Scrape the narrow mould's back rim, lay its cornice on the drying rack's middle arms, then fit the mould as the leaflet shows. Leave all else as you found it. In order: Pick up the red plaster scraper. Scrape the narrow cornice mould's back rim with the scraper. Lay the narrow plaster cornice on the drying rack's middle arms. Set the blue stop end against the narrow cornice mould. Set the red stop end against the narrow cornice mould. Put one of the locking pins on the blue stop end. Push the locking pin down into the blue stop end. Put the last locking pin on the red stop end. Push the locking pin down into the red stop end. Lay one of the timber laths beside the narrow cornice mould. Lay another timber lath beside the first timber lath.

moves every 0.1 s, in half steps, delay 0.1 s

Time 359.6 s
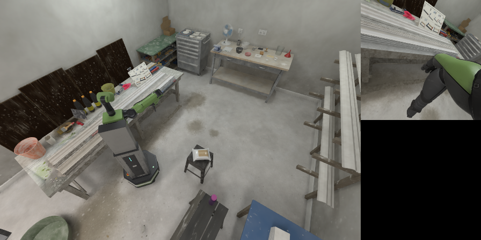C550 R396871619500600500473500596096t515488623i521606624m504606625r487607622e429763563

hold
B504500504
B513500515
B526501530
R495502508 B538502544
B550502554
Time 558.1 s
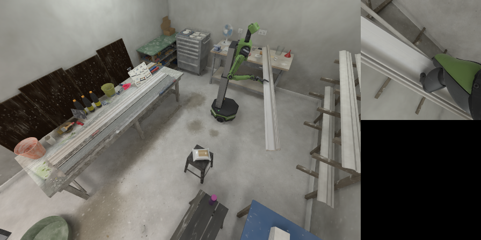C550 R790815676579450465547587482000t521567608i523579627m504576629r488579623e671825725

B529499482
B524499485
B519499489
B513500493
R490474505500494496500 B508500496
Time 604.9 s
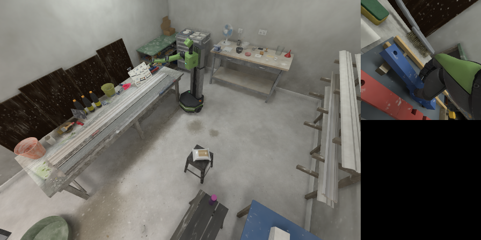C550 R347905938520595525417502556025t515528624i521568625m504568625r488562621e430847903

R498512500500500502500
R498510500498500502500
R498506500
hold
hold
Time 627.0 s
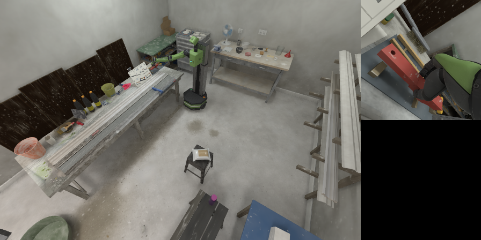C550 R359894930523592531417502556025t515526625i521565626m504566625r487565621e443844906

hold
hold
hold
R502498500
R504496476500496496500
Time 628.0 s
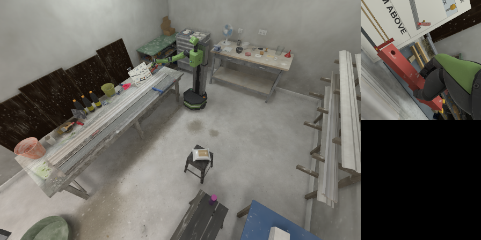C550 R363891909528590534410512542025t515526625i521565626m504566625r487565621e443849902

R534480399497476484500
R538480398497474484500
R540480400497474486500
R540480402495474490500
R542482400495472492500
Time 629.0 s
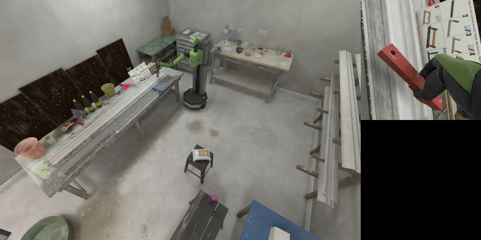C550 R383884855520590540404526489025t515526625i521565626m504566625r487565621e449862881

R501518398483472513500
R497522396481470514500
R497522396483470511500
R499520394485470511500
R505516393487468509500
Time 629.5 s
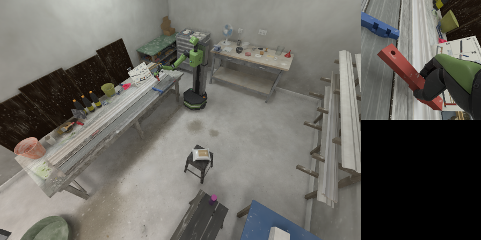C550 R383890827499596528410511459025t515526625i521565626m504566625r487565621e456867870

R515514394491466509500
R524508400495464506500
R530502403499464506500
R538498406500462504500
R545494412502462504500
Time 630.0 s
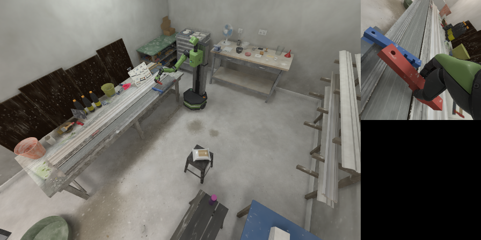C550 R389892799485597520428504431025t515526625i521565626m504566625r487565621e462868855

R549492418502464504500
R554492421502464504500
R560494427504464506500
R566494428502464506500t499521494m500496499
R574498430501464506500
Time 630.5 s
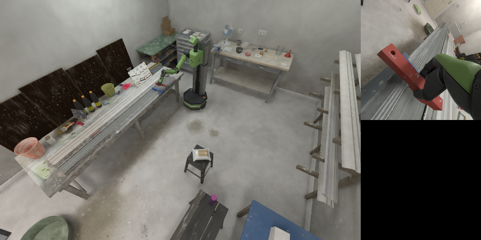C550 R403891778475595516456504410025t515526625i521565626m504566625r487565621e470867843

R581500431499464506500
R566502448498472504500
R532502477
R508500495
R500498500500500500500
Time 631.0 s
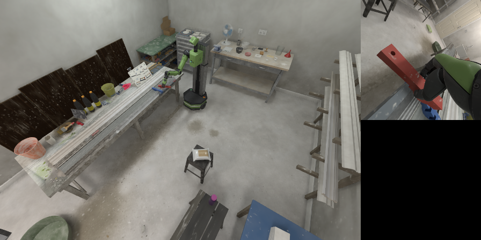C550 R417891765468594509477502403025t514526625i521565626m504566625r487566621e480870836

hold
hold
hold
B499500499
B493500494
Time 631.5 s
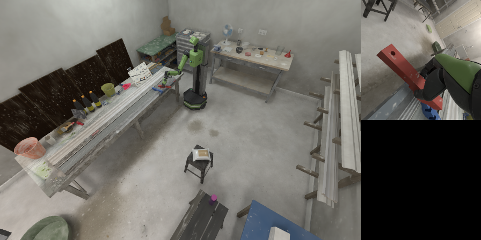C550 R417891765468594509478502403025t514526625i521565626m504566625r487566621e480870836

B480500483
B466501470
R505492508 B455502459
B447502453
R502498502 B441503450
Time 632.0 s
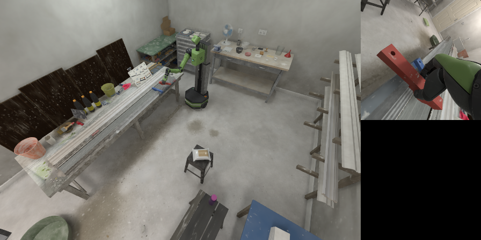C550 R419891792469594513468502405025t514526625i521565626m504566625r487566621e487870853

B439503447
B442503450
B447502455
B456502462
Rt501521494r501496499 B468501472
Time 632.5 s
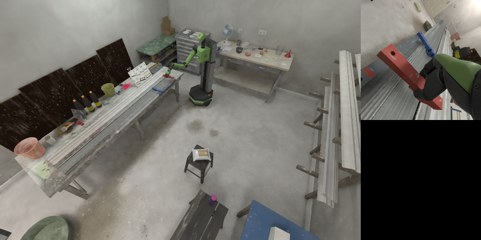C550 R431891841472594518451502413025t514526625i521565626m504566625r487566621e509870888

R496502498 B481501485
R496504494500500500500
hold
hold
R500498502
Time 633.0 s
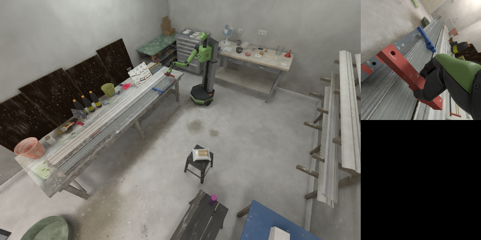C550 R435892850472594519447502415025t514526625i521565626m504566625r488566621e517870897

hold
hold
hold
R502524496498502500500
R505546494496502498500
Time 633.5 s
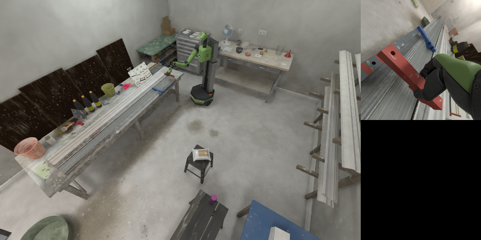C550 R434892850472594519447501415025t514526625i521565626m504566625r488566621e517870897

R509556493498502498500
R507554493496502498500
R506546496
R502534500
R500522500500500500500
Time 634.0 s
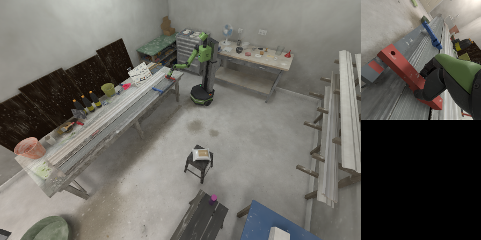C550 R436906849474595517445500416025t514526625i521565626m504566625r488566621e521874898

R500518500
R500514500
R500510502
R500506502
R502504500500500500500
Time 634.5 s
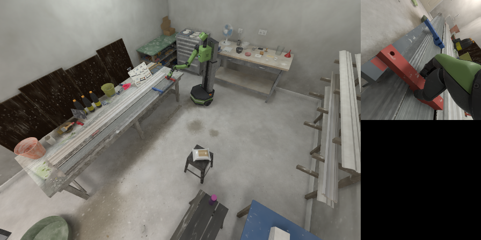C550 R436910849474595517445500416025t514526625i521565626m504566625r488566621e521874899

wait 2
R500506500t501511497i500493498m500498499r500498500
Rt500499500i500499500m500499500r500499500
Rt500499500i500502500m500502500r500502500
Rt500498500i500503500m500503500r500503500
Rt500497500i500504500m500504500r500504500
Rt500494500i500508500m500506500r500506500
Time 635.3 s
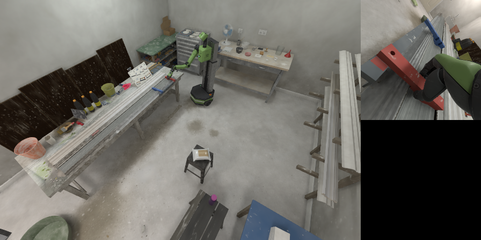C550 R436910849474595517445500416029t514523625i521567626m504568625r488567621e521874899

Rt501496500i500509500r500505500
Rt501499500i500508500
hold
hold
R500490500i501502500
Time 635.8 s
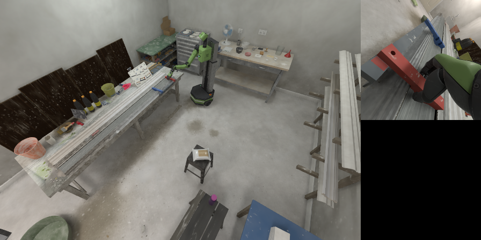C550 R436910849474595517445500416040t515519625i521575625m504574625r488574622e521875899

R500472500i501501500
R498446500i500498500
R500424500i500497500
R500432500
R500466500
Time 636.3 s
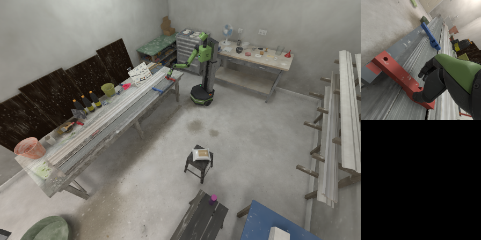C550 R436900849474595517445500416040t515520625i521575625m504574625r488574622e520873898

hold
hold
R485498533496516500500
R470494569494530499500
R465494583492534499500
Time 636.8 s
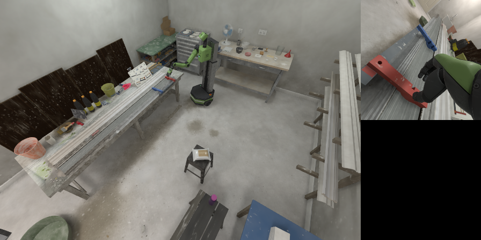C550 R435895851475595517441499419039t515520625i521574625m504574625r488574622e518872899

R465494585492536499500
R469494585492536499500
R471492585492536501500
R471492587492536501500
R471492587492536499500
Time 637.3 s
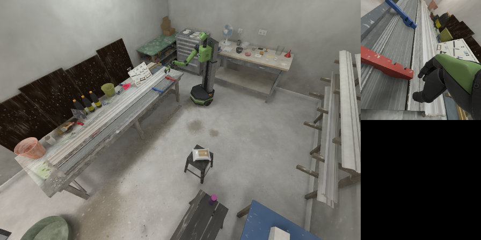C550 R426894874482597516418494443039t515520625i521574625m504574625r488574622e514874912

R475494588494534499500
R477494590494534499500
R479494590494536499500
R481492590494536501500
R483492590494534501500
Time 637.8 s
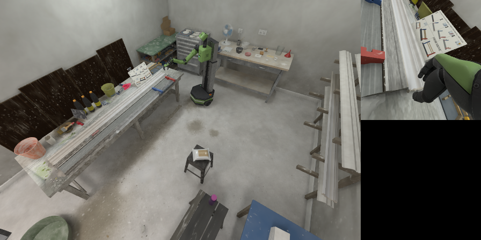C550 R419892898488598514404492475039t515520625i521574625m504574625r488574622e510873927

R486492592496536498500
R488494591496536498500
R489492589496536498500
R491492589496536498500
R493492589496536500500
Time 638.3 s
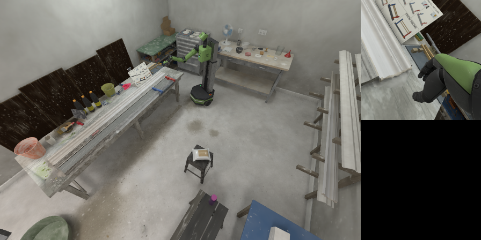C550 R415890922494599512401493509039t515520625i521574625m504574625r488574622e507869940

R497492589496536500500
R499492588498536498500
R501492588498536498500
R503492586498536500500
R505494588498536500500
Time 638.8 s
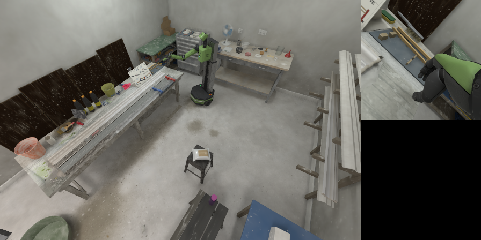C550 R414888946499600509410495543039t515520625i521574625m504574625r488574622e505864951

R507494588498536500500
R511492585498536500500
R513492579498534498500
R510494549500520500500
hold
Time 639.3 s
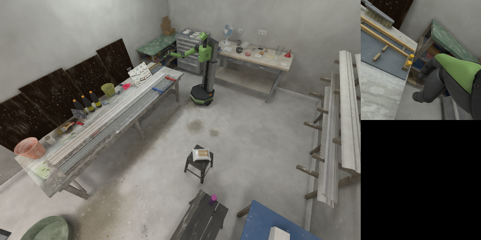C550 R415886969502600506429497571039t515520625i521574625m504574625r488574622e503858960

hold
hold
B501500500
B508500496
B521500488
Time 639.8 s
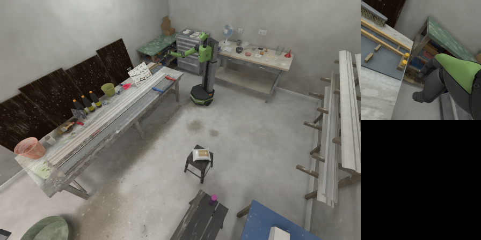C550 R416886971502600507431496572039t515520625i521574625m504574625r488574622e504857961

B536499476
R494506501 B548498464
R496504504500502498500 B554497461
B556497461
B553496464
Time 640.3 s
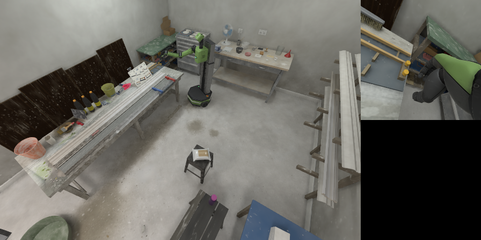C550 R402886974503600507436496577039t515520625i521574625m504574625r488574622e489857958

B546497469
B535497478
B520497487
R504496498
hold
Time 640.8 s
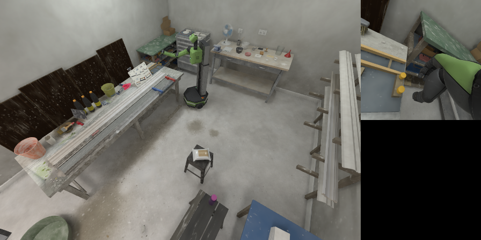C550 R390887983504600506444497583039t515520625i521574625m504574625r488574622e475857959

hold
hold
hold
hold
hold
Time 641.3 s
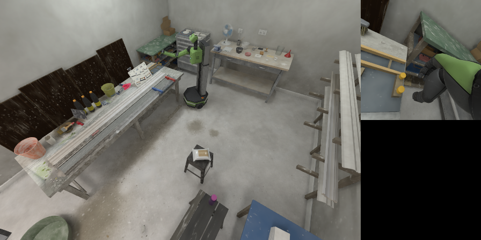C550 R390886982503600506443497582039t515520625i521574625m504574625r488574622e475857959

hold
hold
R490522495496500502500 B500500500
R481544492494500502500
R479554488492500503500
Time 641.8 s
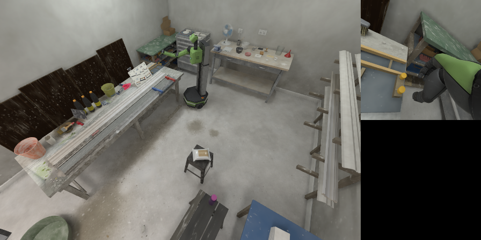C550 R389888982503600505443497582039t515520625i521574625m504574625r488574622e475857958

R481554488492500505500
R489550491496498502500
R498546496498496502500
R500536500500496502500
R500528500500496500500
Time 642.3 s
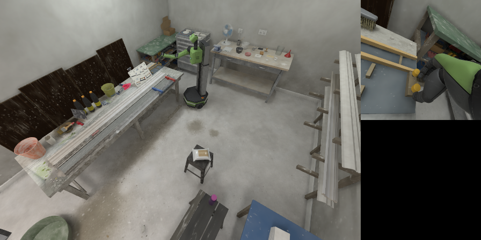C550 R386902979501600500442500582039t515520625i521574625m504574625r488574622e474860954

R500522500
R500514498500498500500
R500508500
R500504500
hold
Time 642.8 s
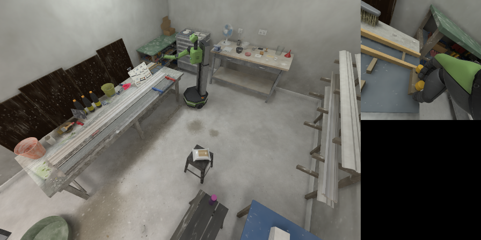C550 R385907979501600500440500580039t515520625i521574625m504574625r488574622e475861953

hold
Rt500501500i499500500m500499500r500499500
Rt500510500i500491500m500491500r500491500
Rt500505499i500498500m500499500r500495500
Rt501516496i500492498m500495498r500495500
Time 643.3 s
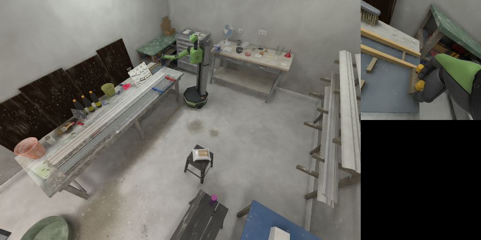C550 R385908979501600500440500580034t515522625i521571625m504571626r488571622e475861953

Rt503527491i499485496m500492497r500495500
Rt500500501i500497501m500496501
Ri500504501m500502501r500498500
Rt500506498i500497499m501498499
Rt502524491i500486495m501492497r499500500
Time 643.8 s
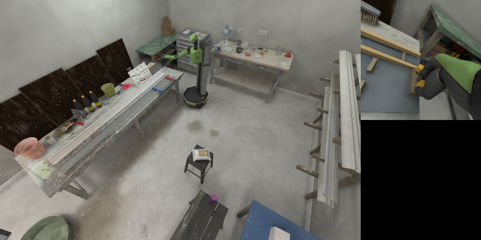C550 R385907979501600500440500580019t516532624i521565625m504566625r488563622e475861953

R500496500t503530487i500482494m500490497
R500488500500502502500t501518493i499489497m500493498r500497500
R500476500m500491497
R502464500500504500500t501518493i499490497
R502458500500504500500t501516494r500499500
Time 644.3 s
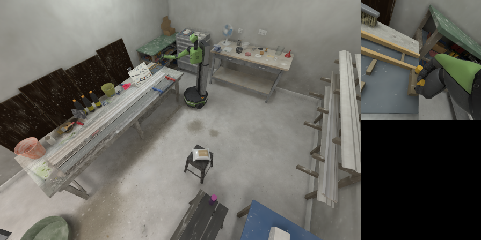C550 R385905979500600500441500581011t516537622i521561624m504566625r488561622e475860954

R500450500500504500500t501514495i499491497m501492497
R500440500500504500500t501512495i499493497
R500432500500504500500t501511496i499494498m501493498
R502448500t501510497i499495499
Rt501511496
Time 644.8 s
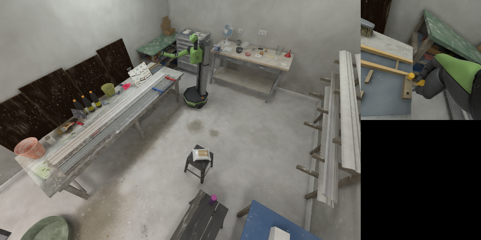C550 R385890979500600501444499583012t516536623i521561624m504566625r488560622e473857955

R500496500i500494498
hold
Rt500509497i500495498m501494498
R490492473498492500500t500508497i499496499
R474478434498476500500
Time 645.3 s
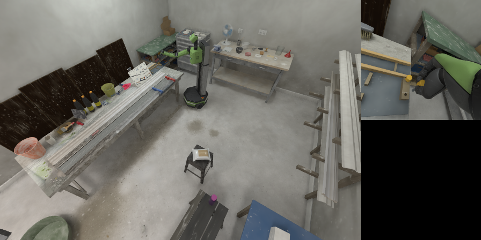C550 R385888979500600501445500583012t516536623i521561624m504565625r488560622e472856955

R466470407498466500500t500509497
R466472401498464500500
R467478398498462500500
R469486396500462500500
R471492394498464500500
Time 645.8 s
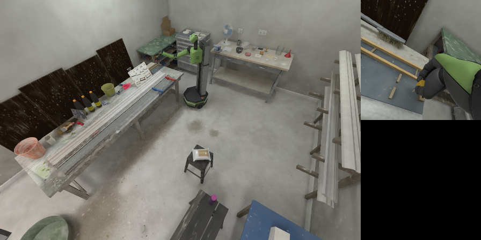C550 R378881956501600499423501564013t516536623i521561625m504565625r488560622e467856944

R475500392498464500500
R479504391498466500500
R481508391498466500500
R483506391500466500500
R487506391500466500500
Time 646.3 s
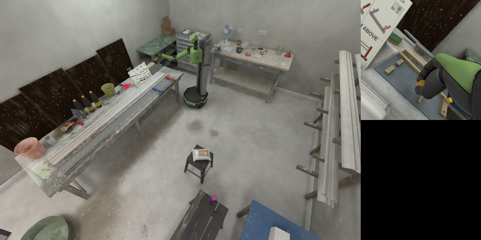C550 R372881927501600499406502534013t516536623i521561625m504565625r488560622e464856929

R489504391498468500500
R491500390498468500500
R495498390500468500500
R499496390500468502500
R501496388500470502500
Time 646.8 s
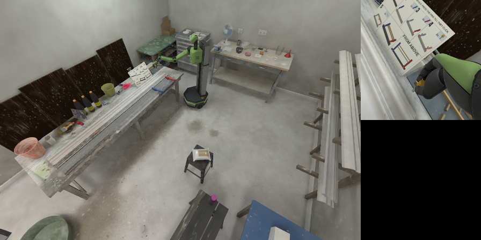C550 R370882897502600499400502503013t516536623i521561625m504565625r488560622e462854913

R503496387500470502500
R507496389500470502500
R511498391500470502500
R515500390500472502500
R519502392500472502500
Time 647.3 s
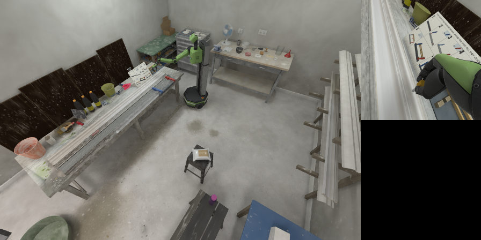C550 R371881867500600500403500474013t516536623i521561625m504565625r488560622e462848898

R515500420500480502500
R509500465500490500500
hold
hold
hold
